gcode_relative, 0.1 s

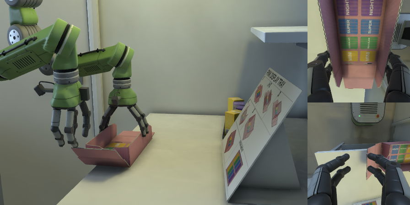R 463 -241 132, -3 14 -99, 1 99 14, 43, tips 18 -29 147, 18 30 147, -18 31 147, -18 -30 147. L 502 58 60, 0 0 -100, -100 2 0, 126, tips 18 75 146, 18 -73 146, -18 -73 146, -18 74 145. Base. Camera 868 -1043 405, -23 95 -21, 97 23 -2

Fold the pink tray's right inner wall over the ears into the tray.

T1 G91 G1 X0.7 Y-1.3 Z-0.9 A0.0 B0.0 C0.0 S43.1
T2 G91 G1 X0.0 Y0.0 Z0.0 A0.0 B0.0 C0.0 S117.0
